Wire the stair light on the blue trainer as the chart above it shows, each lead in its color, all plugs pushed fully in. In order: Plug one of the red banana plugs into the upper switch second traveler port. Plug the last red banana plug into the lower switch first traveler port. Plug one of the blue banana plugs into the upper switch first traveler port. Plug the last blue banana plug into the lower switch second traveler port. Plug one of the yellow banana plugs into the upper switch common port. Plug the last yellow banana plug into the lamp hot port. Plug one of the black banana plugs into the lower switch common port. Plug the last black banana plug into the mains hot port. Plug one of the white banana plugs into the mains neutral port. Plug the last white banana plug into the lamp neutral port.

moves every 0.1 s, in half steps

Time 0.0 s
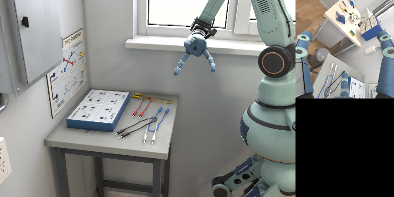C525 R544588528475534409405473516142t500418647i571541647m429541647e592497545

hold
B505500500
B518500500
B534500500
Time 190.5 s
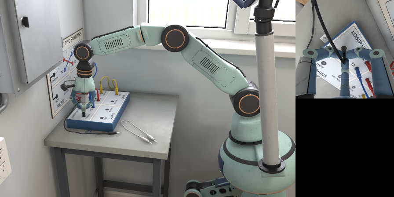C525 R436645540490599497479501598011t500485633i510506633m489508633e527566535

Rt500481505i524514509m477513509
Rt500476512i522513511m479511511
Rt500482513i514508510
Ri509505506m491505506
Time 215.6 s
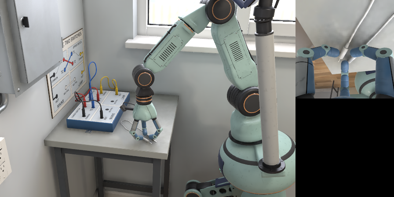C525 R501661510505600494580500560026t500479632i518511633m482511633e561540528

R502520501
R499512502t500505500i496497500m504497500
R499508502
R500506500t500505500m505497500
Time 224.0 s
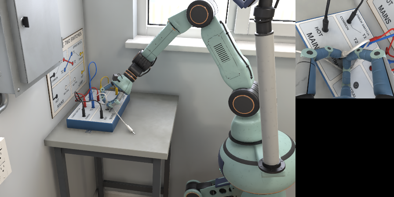C525 R458647556436568464453503588007t500484633i508507630m496508631e553546546

R498506499
R498506499
hold
hold
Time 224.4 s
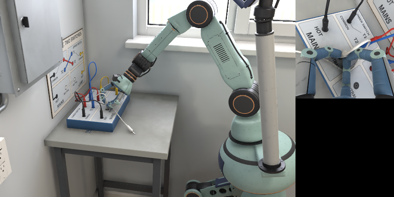C525 R458648556436568464453503588007t500484633i508507630m496508631e553546546

R501502498m504494495
R501500498t500505497i498497498m500497498
R500498500501500498500t500499499i505501501m492501500
R498496499503500495500t500494500i510503502m487504501
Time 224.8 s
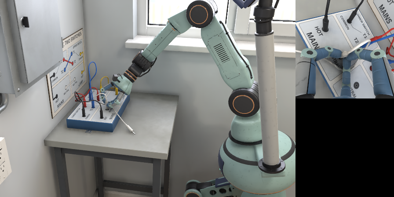C525 R458647556437569464453503588008t500484633i509507630m494508631e553546546

R498486496507500485500t500494501i511504503m487504502
R497480498513500475500t500494501i509503502m488503503
R496482500517500470500t500498500i503502501m493501502
R496490500518498469500m498500500
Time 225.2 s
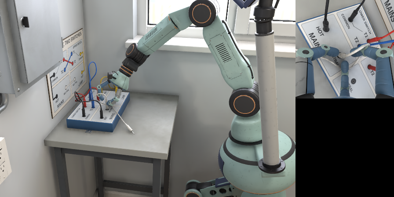C525 R458645555447579469453503588027t500478633i519510633m481511633e554545543

R498494499518500469500m501500500
R498496499519500467500t500501500
R499496497519500467500
R499496497520500465500
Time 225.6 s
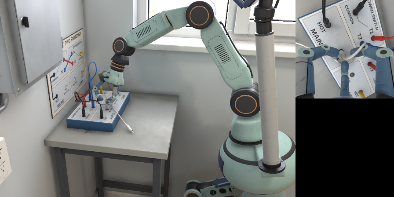C525 R458644556470594483454502589027t500479633i518511633m481511633e550547541

R501496498520500465500
R501496498519500470500
R500498500512500481500
hold
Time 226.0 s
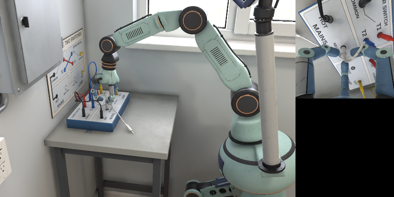C525 R459643556491599495454500589027t500479633i518511633m481511633e544551540

hold
hold
R498502496t500505500i496497500m505497500
hold
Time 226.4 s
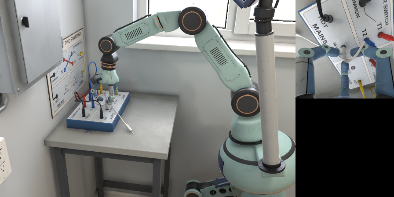C525 R459643556491599495454500589027t500479633i518511633m481511633e543551540

R498502496i495497500
Rt500504500i495497500m505497500
Rt500504500i495497500m505497500
Rt500504500i495497500m505497500
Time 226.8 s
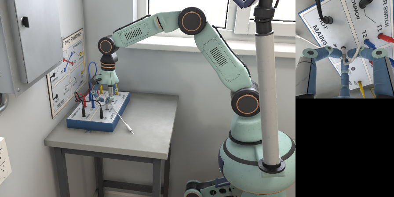C525 R458643555491599495454500589012t500486633i512507633m488507633e543552540

Rt500504500i495497500m505497500
Rt500505499i495497499m500500499
R500500500t500500499i495497500
Rt500501499i499499499m502498498
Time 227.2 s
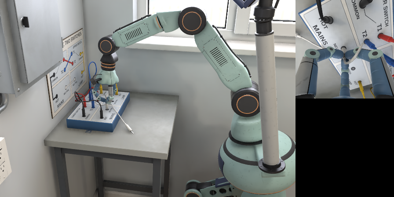C525 R458643555491599495454500589006t500488633i508505634m489507633e543552540

R501504503t500506496i492495494m510494494
R502506501t500511493i487493488m516491489
R502512501t500513491i485492486m517490486
R500518500t500514490i483491484m519489484
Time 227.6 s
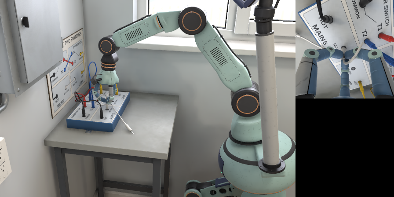C525 R458644555491599495454500589006t500488633i508504633m490507633e543552540

R500522500t500515489i481490482m520488482
R500526500t500516488i480489481m521487481
R500526500
R500526500
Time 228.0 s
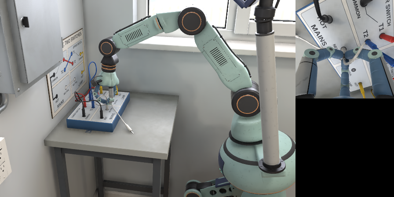C525 R458645556490599495454500589006t500488633i508504633m490507633e543552540

hold
hold
R500512500
R500502500
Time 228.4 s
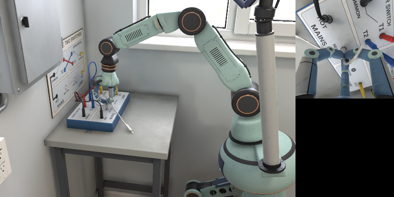C525 R458645556491599495454500589006t500488633i508504633m490507633e543552540

R501498498
R501496498t500516489i481489482m521487482
Rt500508495i490494492m512492492
R500496500t500488507i510506505m492503505
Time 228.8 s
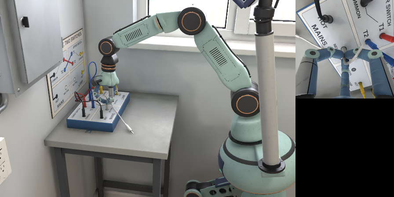C525 R459645555491599495454500589005t500488634i508504634m490507634e543552540

Rt500475509i526515509m476513509
Ri530518510m472515510
Rt500480504i523513506m478512506
Rt500490502m491505502
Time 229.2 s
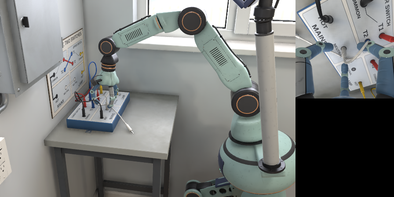C525 R459644555491599495454500589063t500462643i535520643m465520643e543552540

Rt500495501i503502500
hold
hold
Rt500499500
R500498500
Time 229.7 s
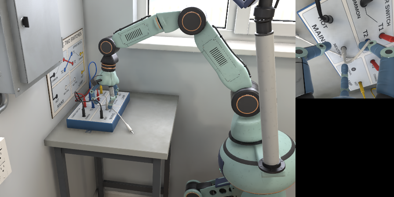C525 R459644555491599495454500589067t500459644i536521643m464521644e543552540

R500496500
R501488503501500503500
R505480508502500504500
R514470516504500509500
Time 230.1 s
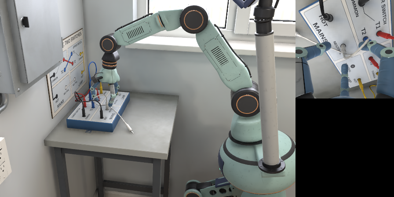C525 R459642556489599496454499589067t500459644i536521643m464520644e545550540

R519462526505500515500
R526454538506502520500
R529452544508502524500
R533446549511502528500
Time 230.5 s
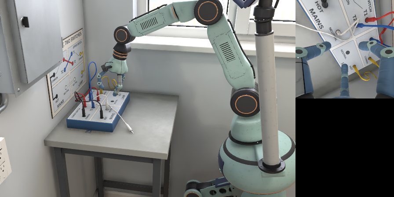C525 R464632564474597500456488589067t500459644i536521643m464521644e558542539

R535444546509504527500
R538452526502514515500
R538466500494526506500
R534486469485542509500
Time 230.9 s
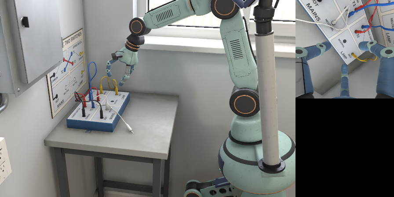C525 R472621569461592506472482594067t500459644i536521643m464521644e572536535

R531504444480552516500
R528516433479554518500
R523520434479546515500t500503497i494496493m505497493
R519522441480540509500t500509493i489493489m510494489
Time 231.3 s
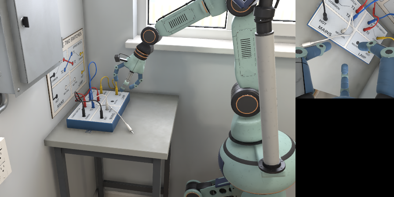C525 R478625555453588508511496599061t500460642i533519640m467519641e583533531

R515522446483536501500t500512489i490494490m510494490
R512520448485532493500t500510492i491495495m509495495
R513522446486532489500i492495498m508495498
R511524445487536483500t500503499i495497500m505497500
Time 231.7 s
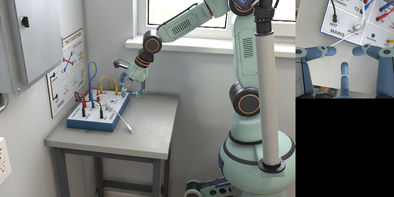C525 R481630543460591511536505593035t500472633i521512633m478512633e584533531

R513528442488540478500t500503500i496498500m504498500
R511534438488546474500t500505500i498499500
R511540438489548472500t500499499i497499499m503499499
R509546444492546479500t500501498i494496497m507496497
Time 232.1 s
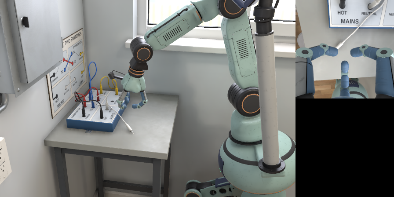C525 R484638530482597514566502575029t500475633i518511632m482511633e573536531

R509548456496540488500t500501499i498499499m502499499
R507542474497524493500t500506498i495497497m505497497
R503538488t500501501i501501501m499501501
R500528496t500502501i503502502m497502501
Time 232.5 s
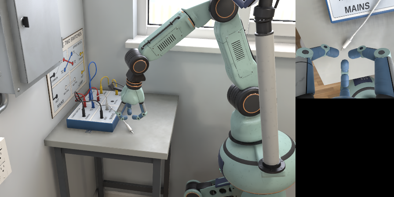C525 R485647525488598514577500564022t500478632i515509631m485509631e565539529

R501516498m496502502
hold
R500502500
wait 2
R500508504498502503500
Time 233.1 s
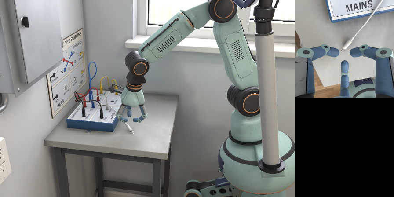C525 R485648525488598514577500564026t500478633i518511633m482510632e564539529

R498518511498502506500
R499526513497504508500
R499530513495504508500
R499530516496504507500
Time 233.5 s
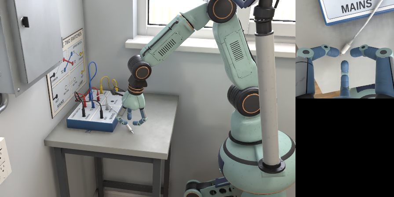C525 R485654527483598512578506562026t500478633i518511633m482510632e563539529

R498530515496504507500
R499530509497502505500
R501526506500502504500
R501518503
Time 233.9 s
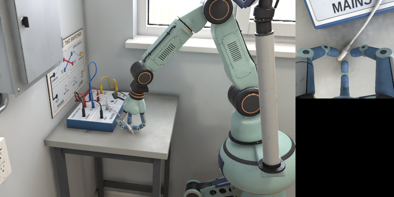C525 R484659529480597510579510561026t500478633i518511633m482510632e561540530

R499510502
R500506500
hold
hold
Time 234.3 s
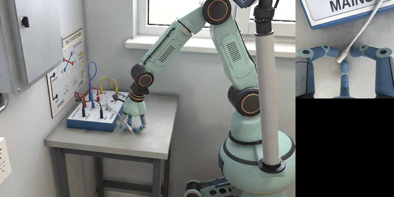C525 R484662530479597511579510560026t500478633i518511633m482510632e560541530

Rt500506500i496497500m504498500
hold
Ri496497500m504498500
Rt500504500i495497500m504497500
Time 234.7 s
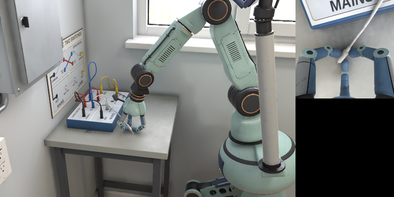C525 R484662530479597511579510560018t500483633i515509633m485509633e560541530

Rt500499500i500500499m504497500
Rm504497500
Ri501501499m505497499
Rm505497499
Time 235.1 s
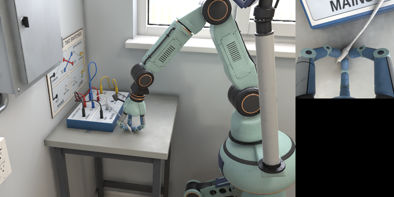C525 R484662530479597511579510560016t500482633i515509632m489507633e560541530

Rt500503498i498499499m502498498
Rt500506497i494496497m504497496
Rt500509495i490494494m507495493
Ri491494494m508494493
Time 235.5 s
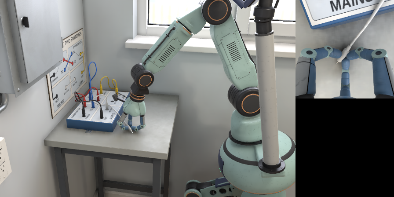C525 R484662530479597511579510560009t500484632i509507630m492507631e560541530

Rt500509496i494495496m508492494
Rm506492494
Rt500508496
Ri497494497m504491495
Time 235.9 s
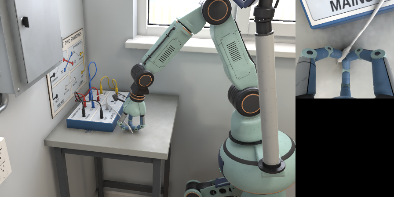C525 R484662530479597511579510560008t500485632i508507630m494507631e560541530

hold
hold
R500492500t500509495i496493496m504489493
R500484500
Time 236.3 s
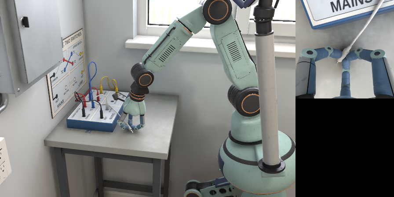C525 R484660530479597511579510560007t500485632i508507630m494507632e560541530

R500480500
R499476502500498500500
R496462507501490503500
R492448512500482507500
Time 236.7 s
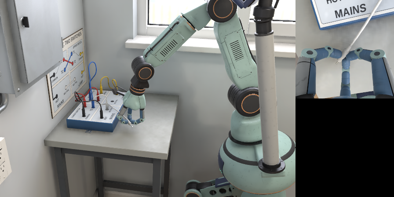C525 R484653531477597510576512564007t500485632i508507631m494507632e564539530

R486448522501472510500
R480458532503464514500
R476470537505464515500i497493496m503488493
R475476539505464515500
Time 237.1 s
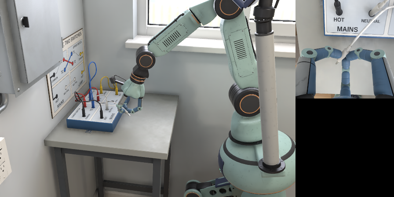C525 R479645537466594504555517582007t500485632i508507631m494506632e571536532

R474480538506466513500
R475482536506470513500
R476486537506472513500
R476486537508472514500
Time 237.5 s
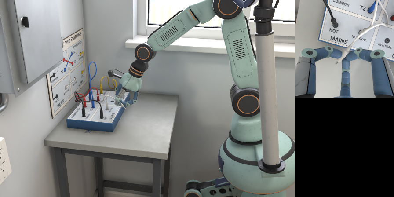C525 R473641545457590499533517593007t500485632i508507631m494506632e572536533

R476488534509474513500i498493496
R475488536510474514500
R476490537510476514500
R477490535509476513500
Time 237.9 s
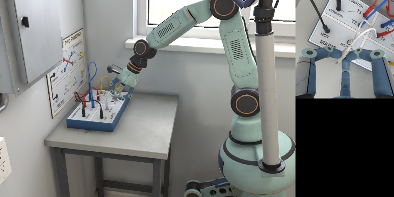C525 R468638553448586496514513598007t500485632i508507631m494506632e570537534

R477490535509476513500
R476492537509476515500i499492496
R476494534511476516500
R475494536514476516500
